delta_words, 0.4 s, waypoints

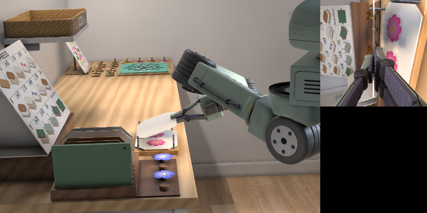R 34 500 1671, -95 31 -1, 31 95 0, 1. Base. Camera 587, -1 27 96, 100 3 0

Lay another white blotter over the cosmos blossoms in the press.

R left 1 down 30 away 1 tipleft 5 close 1 B500500500
